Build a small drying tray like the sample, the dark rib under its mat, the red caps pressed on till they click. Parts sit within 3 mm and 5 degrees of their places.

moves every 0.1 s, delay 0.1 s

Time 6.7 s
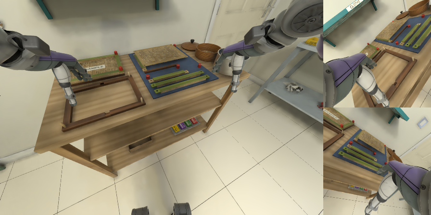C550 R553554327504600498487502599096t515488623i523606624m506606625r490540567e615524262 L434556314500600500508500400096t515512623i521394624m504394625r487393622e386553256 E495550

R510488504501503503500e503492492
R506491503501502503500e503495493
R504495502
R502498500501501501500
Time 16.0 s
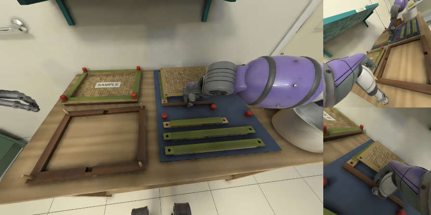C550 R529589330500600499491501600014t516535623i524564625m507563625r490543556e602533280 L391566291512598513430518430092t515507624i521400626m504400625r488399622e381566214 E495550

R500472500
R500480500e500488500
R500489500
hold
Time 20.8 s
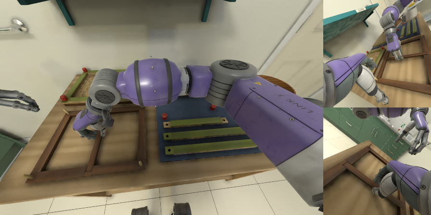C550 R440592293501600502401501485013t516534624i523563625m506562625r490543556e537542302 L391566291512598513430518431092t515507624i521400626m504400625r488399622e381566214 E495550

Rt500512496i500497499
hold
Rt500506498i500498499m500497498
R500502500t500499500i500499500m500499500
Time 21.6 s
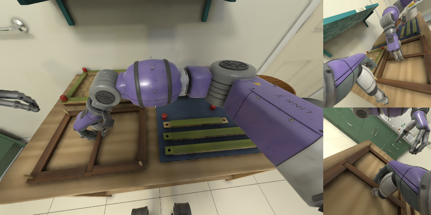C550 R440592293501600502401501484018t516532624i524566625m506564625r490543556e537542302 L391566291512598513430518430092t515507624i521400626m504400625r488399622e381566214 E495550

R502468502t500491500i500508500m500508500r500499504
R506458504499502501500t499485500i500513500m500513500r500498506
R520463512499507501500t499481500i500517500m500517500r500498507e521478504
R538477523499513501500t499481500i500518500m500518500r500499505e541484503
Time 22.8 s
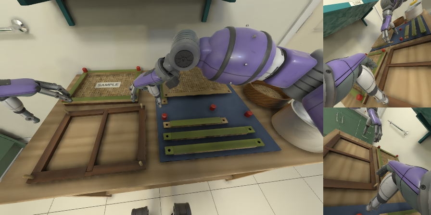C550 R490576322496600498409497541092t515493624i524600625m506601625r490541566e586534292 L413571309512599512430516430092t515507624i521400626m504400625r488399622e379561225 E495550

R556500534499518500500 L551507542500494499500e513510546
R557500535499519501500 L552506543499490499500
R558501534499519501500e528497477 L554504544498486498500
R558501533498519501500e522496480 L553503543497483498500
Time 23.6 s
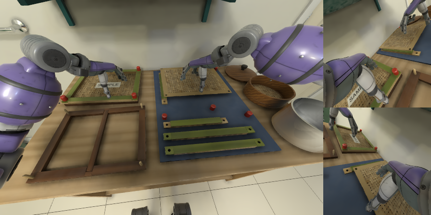C550 R538576350491600497443497582092t515493624i524600625m506601625r490541566e605533276 L456574344512599507465510407092t515507624i521400626m504400625r488399622e404568267 E495550

R556499533499519501500e505499494 L552501543496479498500
R558500534499519501500e502499498 L553501543496479498500
R558501534499519501500e499498502 L552502542496479498500
R558500534499519501500 L551506541496479498500
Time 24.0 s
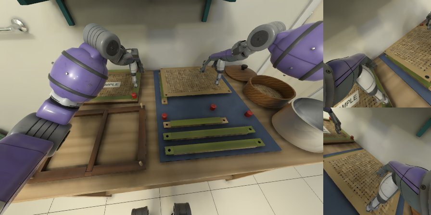C550 R562575364488599497468498595092t515493624i524600625m506601625r490541566e607532275 L477575361513599503494504400092t515507624i521400626m504400625r488399622e427564283 E495550

R556501533499519500500 L542513534497482499500
R554503532499518500500 L528524523498488500500
R545511527499515500500 L515526512499494500500
R530524518500510500500 L506518505
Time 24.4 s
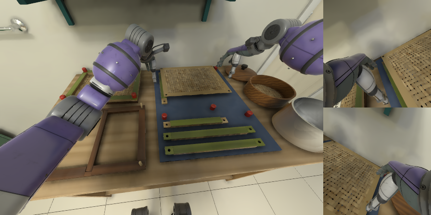C550 R584577376486599498492500600092t515493624i524600625m506601625r490541566e602533279 L489582371513599501512500401092t515507624i521400626m504400625r488399622e444561288 E495550

R515527510500506500500 L501507501
R505517504 L500502500
R500506502
L500500500
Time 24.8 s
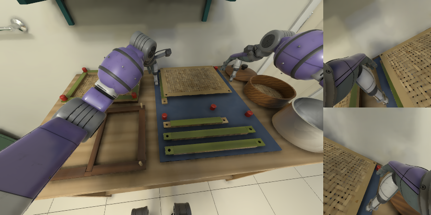C550 R588584379485599499497501600092t515493624i524600625m506601625r490541566e600536281 L490584371513599502513500401092t515507624i521400626m504400625r488399622e444562288 E495550

hold
hold
R498509500 L501509500500499499500
R497516500 L503517500
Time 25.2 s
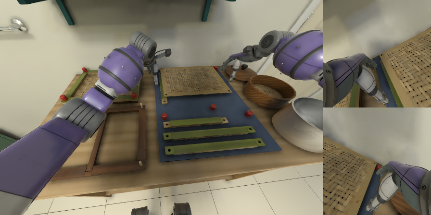C550 R587586379486599499497500600092t515493624i524600625m506601625r490541566e600536281 L490585371514599502513500401092t515507624i521400626m504400625r488399622e444562288 E495550

R496517500 L505518501
R495512500 L507512501
R494507500e499499501 L509505501
R495502500 L510502501
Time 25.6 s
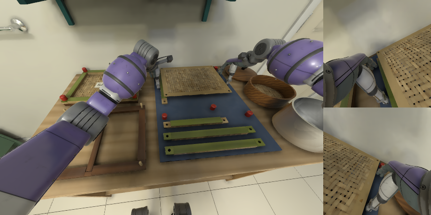C550 R585591379486599499497500600092t515493624i524600625m506601625r490541566e600538281 L493591372514599502513500401092t515507624i521400626m504400625r488399622e446564287 E495550

R495501499 L511501501
R495501499500500500500 L511500501
R497498499 L507498500
R498494500i501500500 L504495500
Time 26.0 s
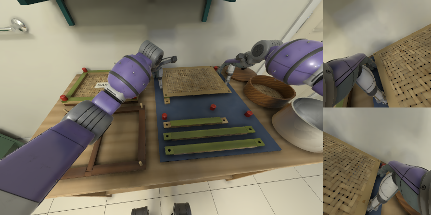C550 R584591379486599500498500600092t514493624i522600625m506601625r490541566e600538281 L496591372514599502514500401092t513507624i520400626m504399625r488399622e449563288 E495550

R498485500t501500500 L502485500
R498477500i502500500 L502476500i502500500
R498472500t502499500 L502471500t503500501
R498473501 L502473500
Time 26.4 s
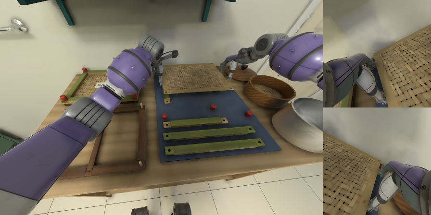C550 R584583379486599499498500600092t514494624i522600625m506601625r490541566e601535281 L496583372514599502514500401092t513507624i520400626m504400625r488399622e449560289 E495550

R497481501i503500500 L502481500
R497490500t503500500 L502490500t504500500
hold
L502498499i502500499
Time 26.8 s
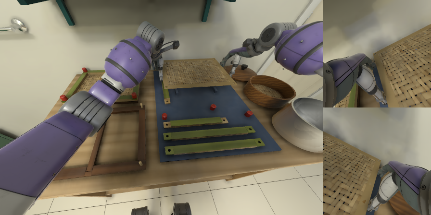C550 R584579379486599499498500600092t514494624i523601625m506601625r490541566e601533281 L496578372514599502514500401092t514507624i520400625m504400625r488399622e450557290 E495550

Ri503499500 Lt504500500
Ri503499501 Li503499500
hold
Rt503499501 Lt504500500
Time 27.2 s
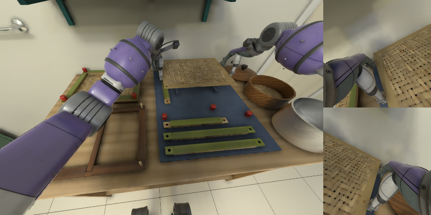C550 R584578379486599499498500600092t514494624i523601626m506601625r490541566e601533281 L496578372514599502514500401092t514506624i521399625m504400625r488399622e450557290 E495550

R496499499i503499500 L501499499t505500500
R489499494 L494499493
R482499488t503500500 L487499487t505500501
R477499484i504499500 L483500483i502500500
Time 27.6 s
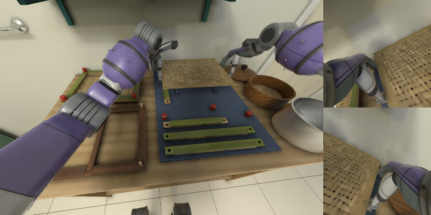C550 R581579377486599500498500600092t515493624i524600625m506601625r490541566e602533279 L493578369514599502514500401092t515507624i521399625m504400625r488399622e446560289 E495550

R476499482 L482499482e477511493
R472499480i503499500e510496489 L478499479e473511491
R468499477500498500500e509495490 L474499477i502500500e467508490
R466498475 L472500475e463505488
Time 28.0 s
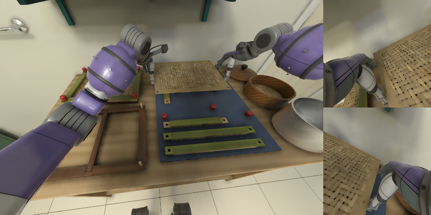C550 R572578369487599500498500600092t515493624i524600625m506601625r490541566e607532275 L483578361514599502514500401092t515507625i521399625m504400625r488399622e435565285 E495550

R466499474t503500500 L472500474t505500500e464506486
R466499475 L473500474e469508484
R466500475 L472500473499500500500e471509483
R465499475 L472499473
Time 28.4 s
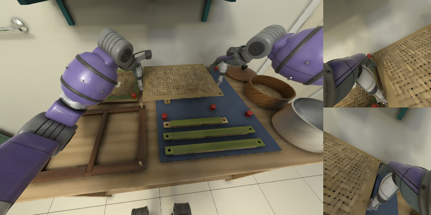C550 R559579358487599500497500600092t515493624i524600625m506601625r490541566e609532272 L471578351514599502514500401092t515507624i521400625m504400625r488399622e421568278 E495550

R466499475 L472499474t505500500
R465499474 L471500474
R465499474 L472500474
R465499474 L472499474
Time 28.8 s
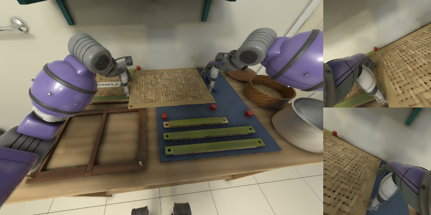C550 R547578348487599500497500600092t515493624i524600625m506601625r490541566e609532272 L458578341514599502515500401092t515507624i521400625m504400625r488399622e409570270 E495550

R466499474 L472499474
R466499474t504499500e494498508 L472500474
R465499474 L471500474
R465499474 L472499474
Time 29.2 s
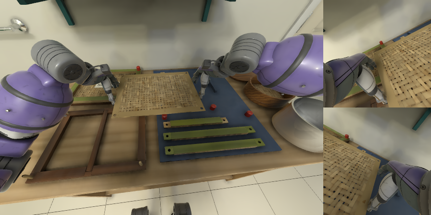C550 R534578338487599500497500600092t515493624i524600625m506601625r490541566e607532275 L446578330514599502515500401092t515507624i521400625m504400625r488399622e398571258 E495550

R467499475 L473500474i502501501
R466499474i502500500 L473500474
R465499474 L472500473
R466499474e481499519 L472500474i503501500e474484461
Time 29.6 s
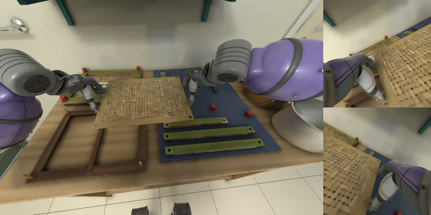C550 R521578328487599500497500600092t514493624i523600625m506601625r490541566e601533280 L433578320514599502515500401092t515507624i520400626m504400625r488399622e388568244 E495550

R467499475e479498519 L472500474e475481459
R467499475t505500500 L472500474
R466499475i503501500 L472500474499500499500
R466499474500498500500 L472499474t505500500
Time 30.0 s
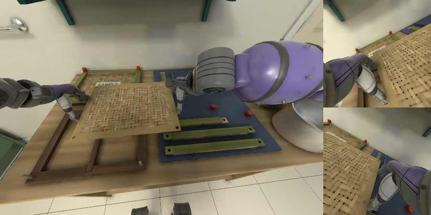C550 R509578318487599500497500600092t514493624i523600625m506601625r490541566e592533288 L421578309514599502515500401092t515507624i521400625m504400625r488399622e378559226 E495550

R466499474t505500501 L473499474e496494459
R467499474t505500501 L474499474500501500500i503500500e505512463
R466499474t505501500 L473500474e511522468
R466500474t506501500 L472500474
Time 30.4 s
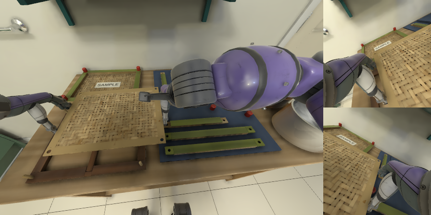C550 R497578308487599499496500600092t514494625i523601625m506601625r490541566e579534296 L409578299515599502515500401092t515507624i521400625m504400625r488399622e380562210 E495550

R467500476i504499501e459500516 L473501475
R470503477e459502512 L476504477
R475506481e465505508 L481507481
R483511488i504499500e477508504 L490512488
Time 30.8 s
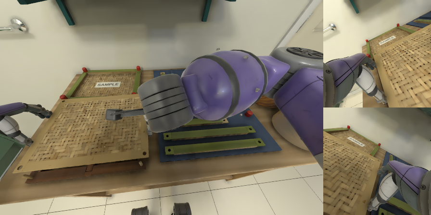C550 R486580299487599499496500600092t515494624i523601626m506601625r490541566e564536301 L398580290515599502515500401092t515507624i521400625m504400625r488399622e385570201 E495550

R490514495i504498500e490507502 L497515494
R495512498i504499499 L502512498
R497506499t506501501 L503507500
Rt506502501i504499500
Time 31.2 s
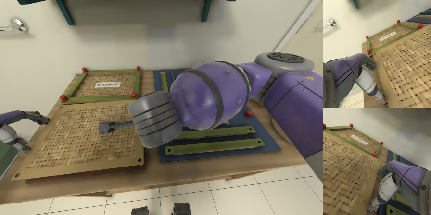C550 R484584298487599499496500600092t515494624i523600625m506601625r490541566e561538301 L396584289514599502515500401092t515507624i521400625m504400625r488399622e388573199 E495550

Li504500501
hold
hold
Lt506501500i504502500
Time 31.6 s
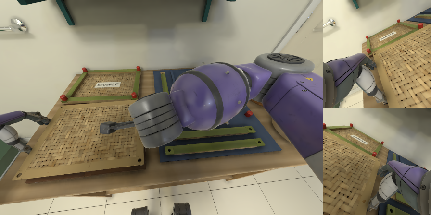C550 R484585298487599499496500600091t515494625i524600625m506601625r490541566e561538301 L396585289514599502515500401092t515506624i521399626m504400625r488399622e388573199 E495550

Rt506500500 Li504501500
R496500500 Li504501499
R497501499 L504502500i504501500
R497503498500500501500 L504504500i504501500
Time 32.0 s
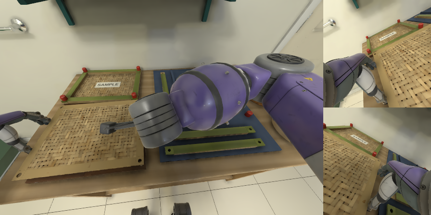C550 R484585297487599499496500600091t515494624i524600625m506601625r490541566e561538301 L396585289514599502515500401092t515507624i521400625m504400625r488399622e388573198 E495550

R497504498 L504506500
R496505499 L503506500
R496505499 L503506500
R497505500 L504506500i504500500
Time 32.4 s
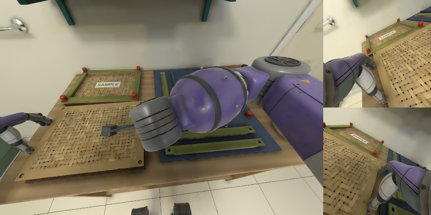C550 R484587297487599499497501600091t515494624i524600625m506601625r490541566e561540301 L396587289514599502515500401092t515507624i521400625m504400625r488399622e389574198 E495550

R497505500i504499501 L504506500
R497505500 L504505500
R496505500 L504505500
R496504500 L504505500i503500501
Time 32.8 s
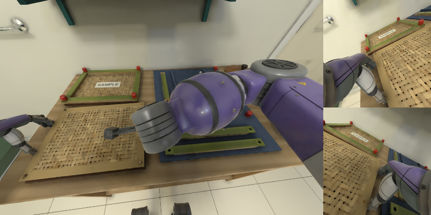C550 R484589297487599499497500600092t515494624i524601626m506601625r490541566e562542301 L396589289514599502515500401092t515507624i521400625m504400625r488399622e390574197 E495550

Lt506500501
R497500499 Lt506499501
Rt506501501i504498500
hold
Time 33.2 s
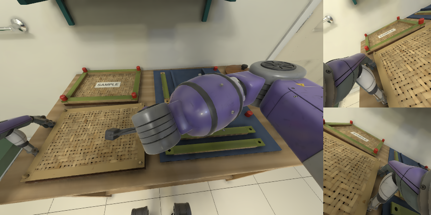C550 R484590297487599499497500600092t515494625i524600626m506601625r490541566e562542301 L396590289514599502515499401092t515507625i521399626m504400625r488399622e390575197 E495550

hold
hold
R498501500t503502501i502497500m500497500 L501502499
R501502500t501506500i500492500m500491500 L499503499t507500500i503501500
R504500500t500510500i500488500m500488500 L497502499
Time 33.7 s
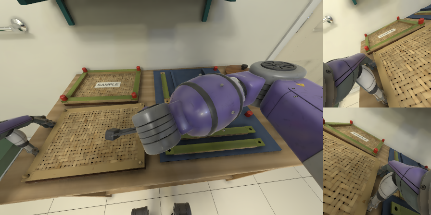C550 R484591297486599499497500600090t515494625i524599625m506599625r490541566e562542300 L396591288514599502515500401092t516507625i522399626m504400625r488399622e390575196 E495550

R506493501i500488500m500488500 L495496500
R507477503t499508499i500488500m500488500 L496482500t503499500
R511464505500500499500t500509499i500488500m500488500e512473501 L498467501501502501500t498500500i498500500
R526467514500499497500t500510500i500490500m500493500 L501463503504509501500t495500500i497500500
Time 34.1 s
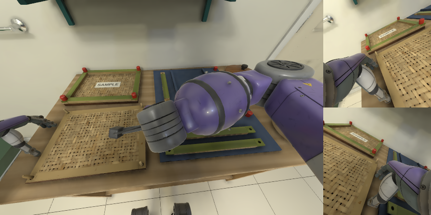C550 R487585298486599499496500600062t515506625i524583625m506583625r490541566e566537300 L394586288515599502514500401091t521506625i524400626m504400625r488399622e388572198 E495550

R543480524500499496500t500511500i500495500m500495500 L503469506507518500500t495501500
R555490530500499495500t500502500i500499500m500498500 L504480509510524500500i499500500
R557495531501498495500t500505499i500497499m500495499r500500499 L504490511512526501500t498500500
R558497532501498495500t500502500i500499500m500499500r500499500e559492461 L503494511512526501500
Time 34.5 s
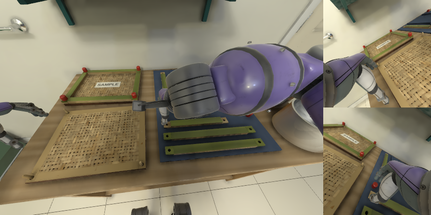C550 R505577307492600499495501600046t515515624i524576625m506576625r490541566e589532291 L395575291515598509488511401093t516507625i521400626m504400625r488399622e385570202 E495550

R557497531501499495500i500499500m500499500e551492460 L503495511512526501500
R553497528500499495500t500506500i500497500m500497500r500500499e538494464 L503495511512527501500
R543498523500499496500t500501500i500500501m500501500r500500501e528497471 L503496511511527501500
R525498514i500501500m500501500r500500501 L502496510510524500500
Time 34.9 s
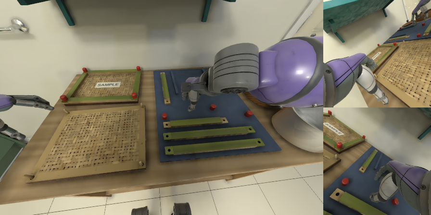C550 R528576320499600499492501600038t515520624i524573625m506573625r490540565e606529276 L397573297519596519452526416092t515507625i521400626m504400625r488399622e384570207 E495550

R511499506 L502497508509520500500
L501498505506512500500
L501500502503505500500
L500500500
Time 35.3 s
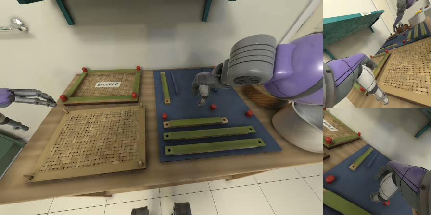C550 R533575322500600500492500600041t515519624i524575625m506575625r490540566e608529274 L398572299525594524434534433092t515507625i521400626m504400625r488399622e383569212 E495550

hold
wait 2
B499501500
B499505500
B498511500
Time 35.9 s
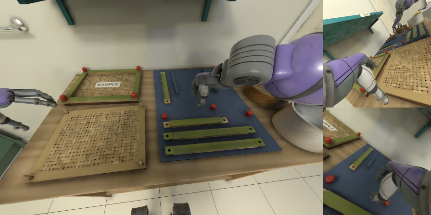C550 R533575322500600500492500600041t515519624i524575625m506575625r490540566e607529273 L398571299525594524434535434092t515507625i521400626m504400625r488399622e383569211 E495550

B497517500
B496523500
B495528500
R499500500 B494531500
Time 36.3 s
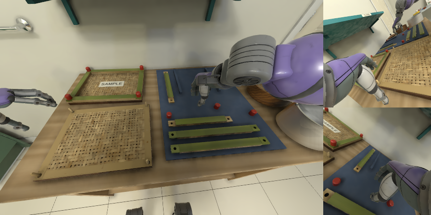C550 R533575322499600500492500600041t515519624i524575625m506575625r490540566e606529273 L398571299525594524434535434092t515507625i521400626m504400625r488399622e381569211 E495550

B493533501
B493536501
B493538500
B493538500
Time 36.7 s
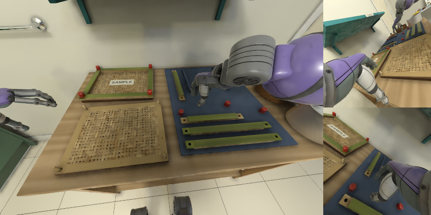C550 R533575322500600500492500600041t515519624i524575625m506575625r490540566e605529273 L398571299525594525434535434092t515507625i521400626m504400625r488399622e381569211 E495550

B493537500
B493536501
B494534500
B495530500
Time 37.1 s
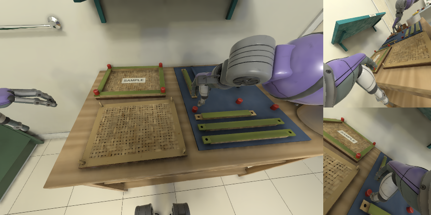C550 R533575322500600500492500600041t515519624i524575625m506575625r490540566e606529273 L398571299525594525434535434092t515507625i521400626m504400625r488399622e382569211 E495550

B495526500
B496521500
B497515500
B498510500
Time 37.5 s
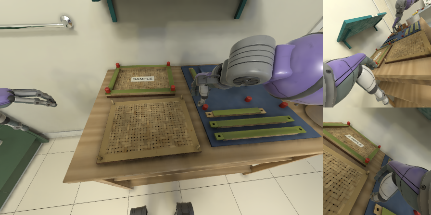C550 R533575322500600500492500600041t515519624i524575625m506575625r490540566e607529274 L398572299525594525434535434092t515507625i521400626m504400625r488399622e383569212 E495550

hold
hold
hold
hold
